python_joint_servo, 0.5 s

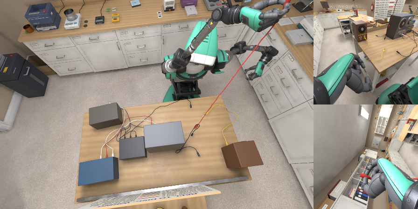R joints 162 -11 -31 30 47 -50 127, 428 108 829, 19 86 47, 97 -23 1, 0, tips 17 36 106, 19 57 108, 6 45 62, -10 44 56, -22 42 51. L joints 123 129 -65 126 139 -89 13, 267 356 191, -10 -56 -82, -99 17 0, 17, tips 17 -24 107, 17 -69 108, 6 -43 74, -10 -40 66, -22 -39 60. Torso joints 133. Base. Camera 858 -336 1110, -43 -1 -90, 10 99 -5
right.servo_j([2.820, -0.186, -0.533, 0.517, 0.812, -0.864, 2.223])
right.gripper.move(0.000)
right.move_thumb(0.017, 0.036, 0.106)
right.move_index(0.019, 0.057, 0.108)
right.move_middle(0.006, 0.045, 0.062)
right.move_ring(-0.010, 0.044, 0.056)
right.move_little(-0.022, 0.042, 0.051)
left.servo_j([2.144, 2.257, -1.133, 2.202, 2.422, -1.556, 0.228])
left.gripper.move(0.017)
left.move_thumb(0.017, -0.024, 0.107)
left.move_index(0.017, -0.069, 0.108)
left.move_middle(0.006, -0.043, 0.074)
left.move_ring(-0.010, -0.040, 0.066)
left.move_little(-0.022, -0.039, 0.060)
torso.move(0.133)
base.move(0.000, 0.000, 0.000)

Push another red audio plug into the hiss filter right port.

right.servo_j([2.595, -0.248, -0.278, 0.622, 0.546, -0.903, 2.169])
right.move_thumb(0.021, 0.060, 0.089)
right.move_index(0.024, 0.034, 0.091)
right.move_little(-0.021, 0.042, 0.051)
left.servo_j([1.863, 2.278, -1.118, 2.206, 2.458, -1.403, 0.115])
left.move_index(0.017, -0.069, 0.107)
left.move_ring(-0.010, -0.040, 0.065)
torso.move(0.182)
